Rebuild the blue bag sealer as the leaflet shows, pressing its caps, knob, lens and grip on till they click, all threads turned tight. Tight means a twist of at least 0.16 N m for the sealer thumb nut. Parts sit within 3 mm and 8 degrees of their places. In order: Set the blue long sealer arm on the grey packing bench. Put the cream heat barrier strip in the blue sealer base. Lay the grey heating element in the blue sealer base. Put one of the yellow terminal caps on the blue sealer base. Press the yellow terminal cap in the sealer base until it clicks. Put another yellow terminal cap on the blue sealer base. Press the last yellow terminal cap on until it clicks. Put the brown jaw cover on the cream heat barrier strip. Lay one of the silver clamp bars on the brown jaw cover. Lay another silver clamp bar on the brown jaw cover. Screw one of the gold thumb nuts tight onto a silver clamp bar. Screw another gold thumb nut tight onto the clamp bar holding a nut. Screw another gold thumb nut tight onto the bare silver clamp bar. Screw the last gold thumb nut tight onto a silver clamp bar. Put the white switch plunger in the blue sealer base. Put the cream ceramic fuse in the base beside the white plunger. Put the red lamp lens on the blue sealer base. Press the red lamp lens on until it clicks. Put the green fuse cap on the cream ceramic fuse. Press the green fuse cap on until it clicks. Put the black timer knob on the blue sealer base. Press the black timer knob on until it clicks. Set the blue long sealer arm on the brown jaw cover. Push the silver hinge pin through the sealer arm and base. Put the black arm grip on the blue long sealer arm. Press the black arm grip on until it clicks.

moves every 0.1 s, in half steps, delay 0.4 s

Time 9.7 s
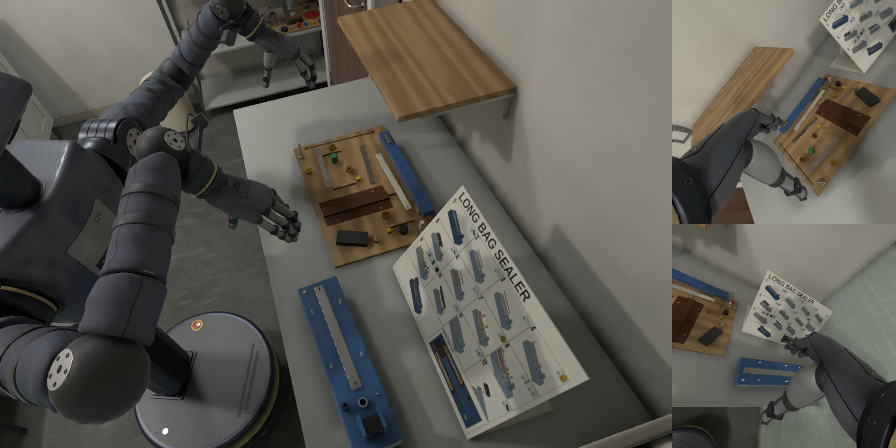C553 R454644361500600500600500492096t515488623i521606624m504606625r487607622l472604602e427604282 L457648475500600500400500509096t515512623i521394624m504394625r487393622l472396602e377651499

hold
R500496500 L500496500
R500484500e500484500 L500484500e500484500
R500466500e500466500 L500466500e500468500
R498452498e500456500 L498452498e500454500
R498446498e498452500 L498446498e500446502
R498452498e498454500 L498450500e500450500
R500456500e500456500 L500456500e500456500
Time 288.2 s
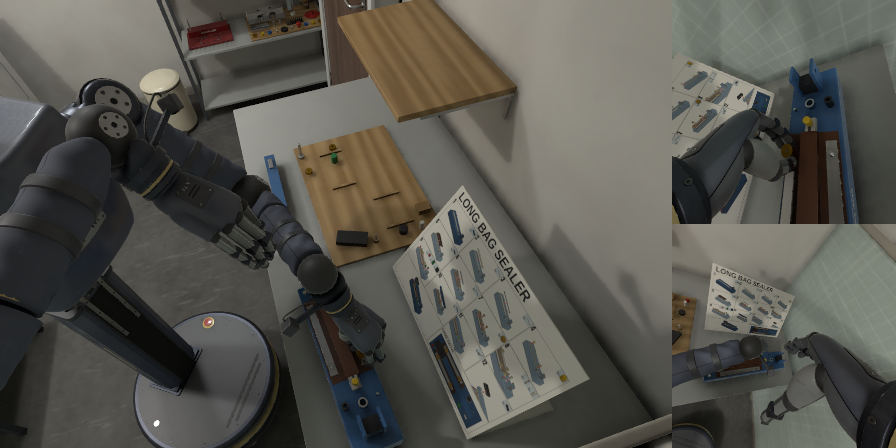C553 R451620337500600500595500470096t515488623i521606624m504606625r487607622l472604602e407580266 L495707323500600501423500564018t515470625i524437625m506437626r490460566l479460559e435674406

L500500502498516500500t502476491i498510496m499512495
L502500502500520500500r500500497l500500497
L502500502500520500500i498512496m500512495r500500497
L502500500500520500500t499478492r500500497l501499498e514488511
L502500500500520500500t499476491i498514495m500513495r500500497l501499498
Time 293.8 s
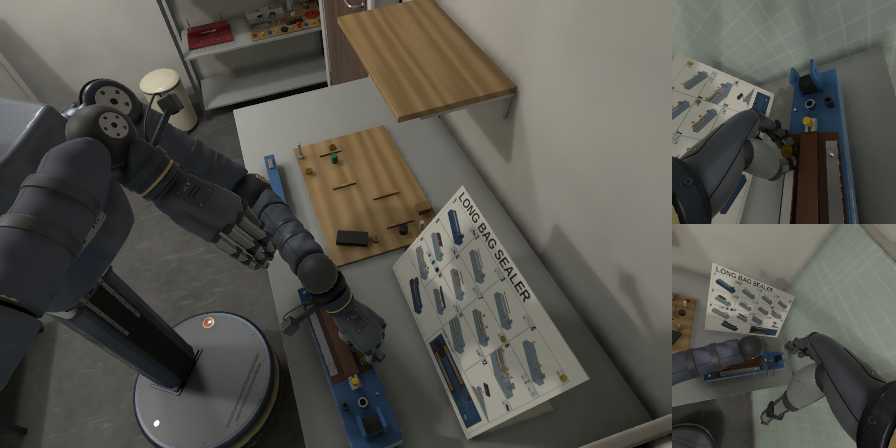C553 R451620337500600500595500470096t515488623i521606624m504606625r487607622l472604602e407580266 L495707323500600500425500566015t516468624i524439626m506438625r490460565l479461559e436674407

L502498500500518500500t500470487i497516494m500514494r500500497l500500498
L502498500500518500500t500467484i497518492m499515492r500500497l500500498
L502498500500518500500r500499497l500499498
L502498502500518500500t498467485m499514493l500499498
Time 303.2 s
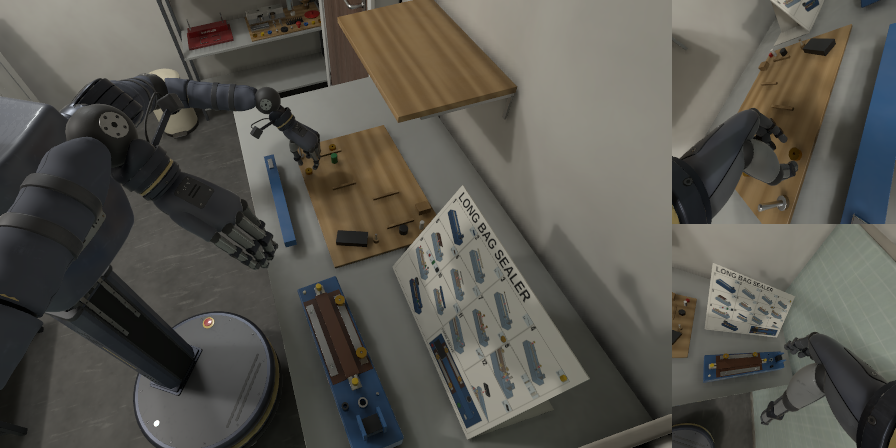C553 R451620337500600500595500470096t515488623i521606624m504606625r487607622l472604602e407580266 L460717472500600500410500543020t515478625i515429625m506456575r490459566l479461560e361653483

L500514500
L500524500
L502528500
L502524500
L500514500
L498506500
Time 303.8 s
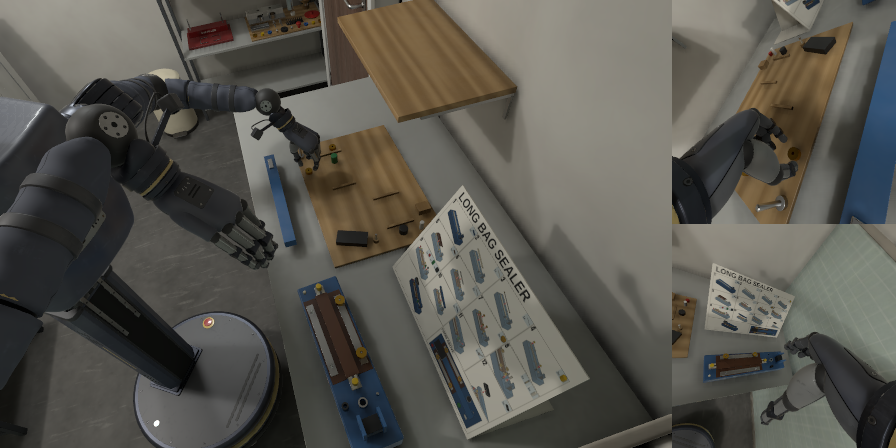C553 R451620337500600500595500470096t515488623i521606624m504606625r487607622l472604602e407580266 L460719472500600500409500542020t515478625i515429625m506456575r490459566l479461560e362654483

hold
hold
hold
Lt500495500i500504500
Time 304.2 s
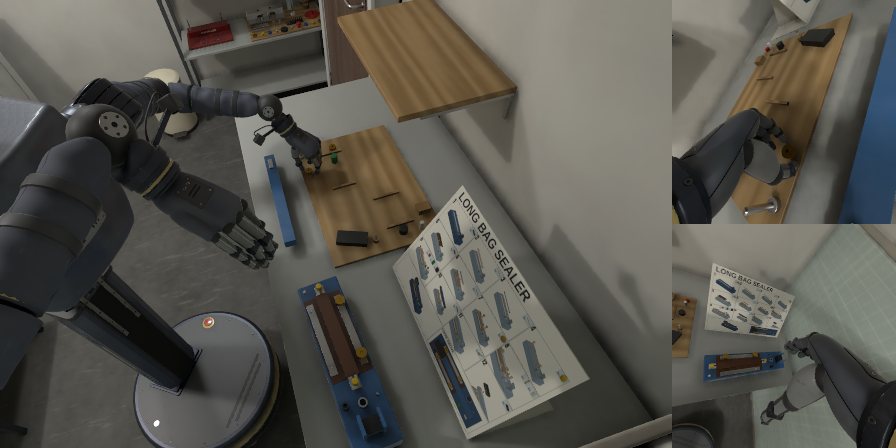C553 R451620337500600500595500470096t515488623i521606624m504606625r487607622l472604602e407580266 L460723472500600500409500542020t515478625i515429625m506456575r490459566l479461560e362655482

Lt500494500
Lt500494500i500505500
Lt500495500i500505500
Lt500495500i500505500
Lt500496500i500505500
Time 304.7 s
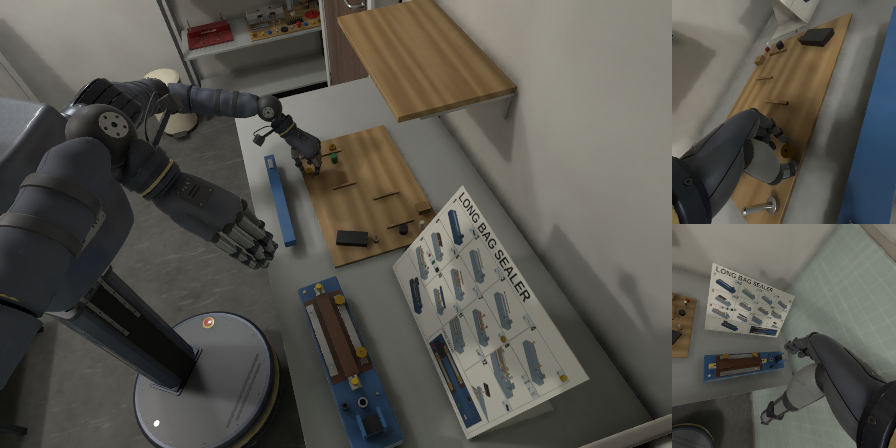C553 R451620337500600500595500470096t515488623i521606624m504606625r487607622l472604602e407580266 L460724472500600500409500542017t515476625i515431625m506456575r490459566l479461560e362655482

Lt500499499i500502499
Lt500495498i500506498m500500499r500500499l500500499
Lt501490497i501509497m500500497r500500497l500500497
Lt501488497i502511497
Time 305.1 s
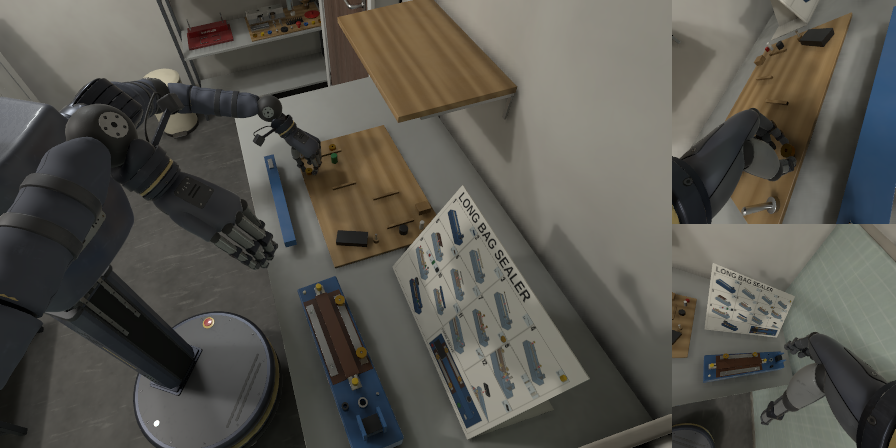C553 R451620337500600500595500470096t515488623i521606624m504606625r487607622l472604602e407580266 L460723472500600500409500542009t515470625i515436626m506456575r490459566l479461560e362655482

Lm500500497r500500497l500500497
Lm500500497r500500497l501500497
Lm500500497r500500497
Lm500500497r500500497l500499498
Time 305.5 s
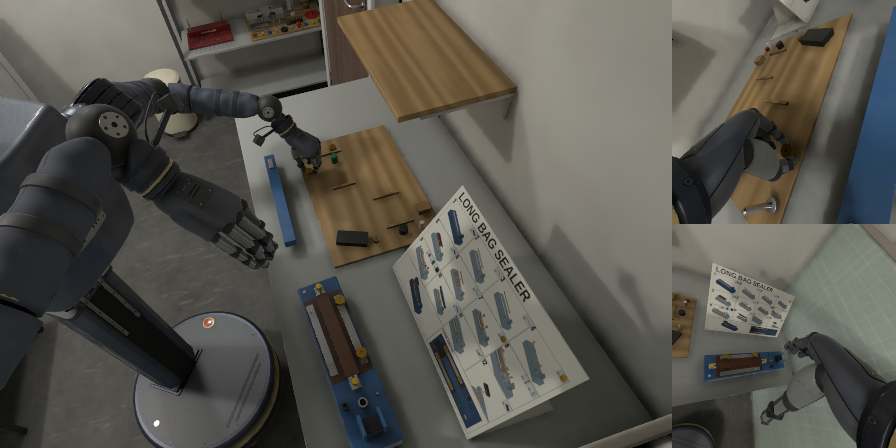C553 R451620337500600500595500470096t515488623i521606624m504606625r487607622l472604602e407580266 L460724472500600500409500542007t515469624i515437625m506456572r490459564l479461557e362655482

Lm500500497r500500497l500500498
L500498500
L500490498m500500497r500499498l500499498
L501480494
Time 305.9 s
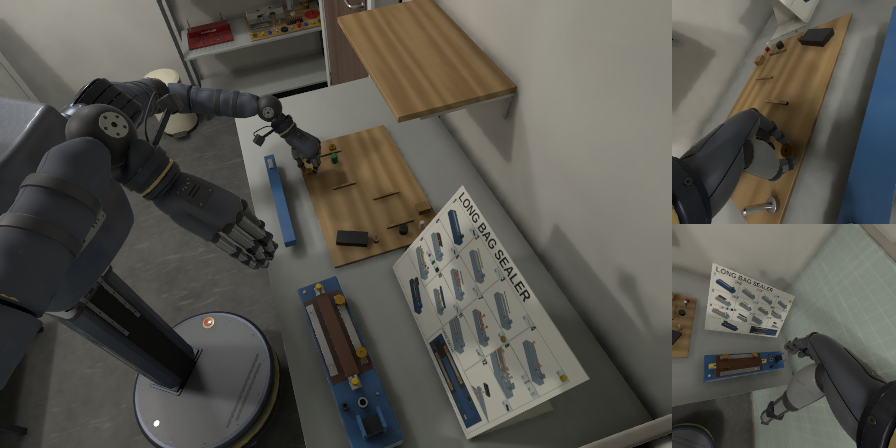C553 R451620337500600500595500470096t515488623i521606624m504606625r487607622l472604602e407580266 L460724472500600500409500542007t515469624i516438625m506456569r490460560l479461554e362655482

L500472480m500500497r499499498
L501468459498500500500
L502470435498500498500m500499498r499499499l500499499
L504476415498498498500
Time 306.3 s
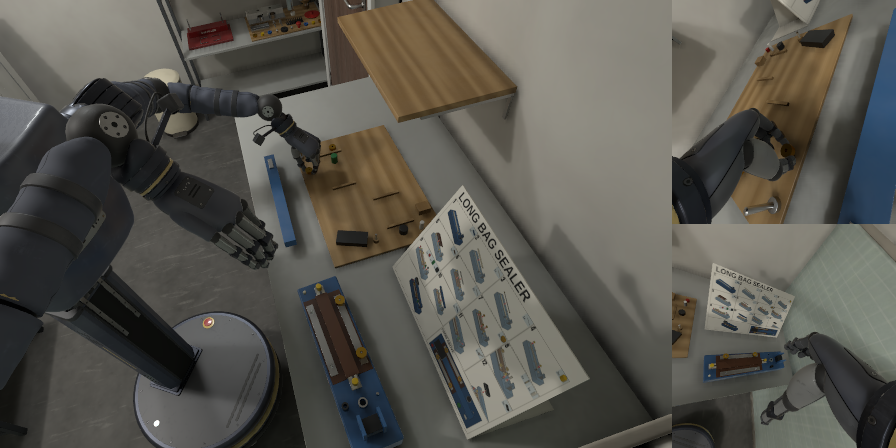C553 R451620337500600500595500470096t515488623i521606624m504606625r487607622l472604602e407580266 L460722472500600500409500542007t515469624i516438625m507456566r491459558l479460552e362655482

L505480401498496498500
L506482395498494498500
L506484395498492498500
L506484395498492498500
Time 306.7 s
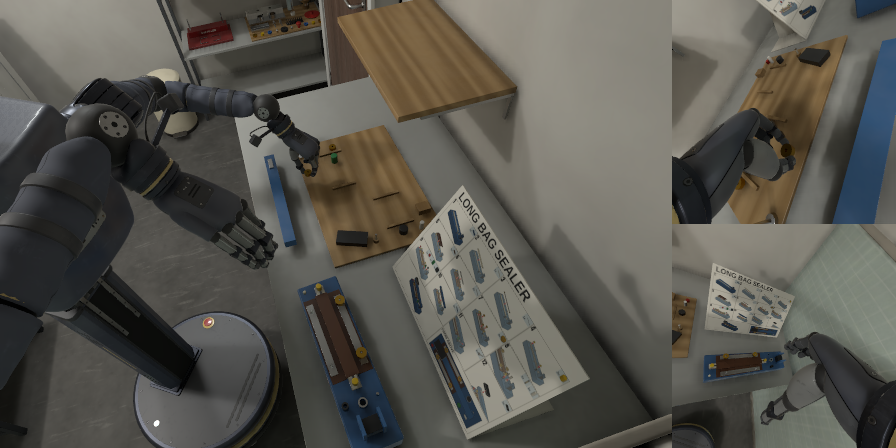C553 R451620337500600500595500470096t515488623i521606624m504606625r487607622l472604602e407580266 L460716459501600499409501541008t515469624i516438625m507455563r490458556l478459551e361655483

L506482395498490498500
L506482395498490500500
L506482395500490500500
L508482395500488500500
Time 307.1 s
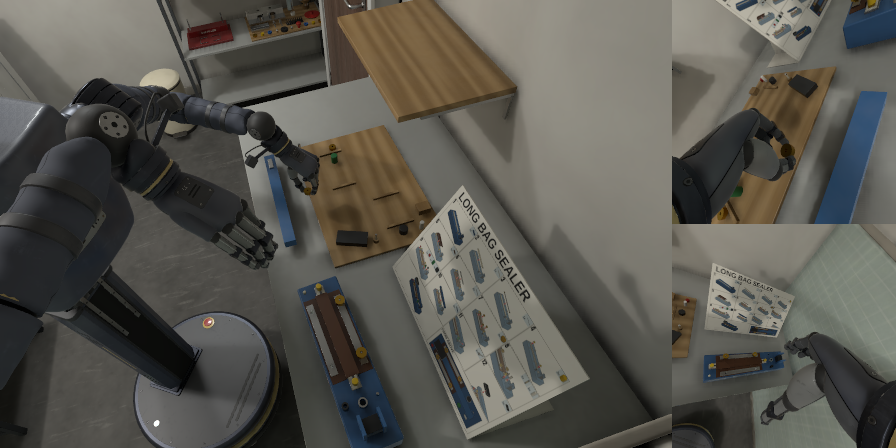C553 R451620337500600500595500470096t515488623i521606624m504606625r487607622l472604602e407580266 L462713439503600499407503537008t515469624i516438625m507455563r490458556l478458551e364660480

L508480395500486500500
L506480397500486500500
L506480397500486502500
L508478395500486502500
